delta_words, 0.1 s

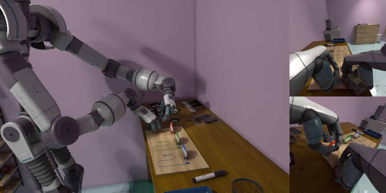R 16 528 1068, 26 95 19, 58 1 -81, 0, tips 24 47 133, 28 67 136, 9 54 84. L 62 471 1062, -41 86 -31, -34 17 92, 0, tips 24 -50 132, 28 -65 136, 9 -55 81. Base. Camera 535, -2 28 96, 100 8 0

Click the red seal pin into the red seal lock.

R left 1 up 1 near 2 tipaway 1 cw 2 tipleft 1t500503499i500497498m500500500 L down 1t501497500i501505497m500500500 B500500500
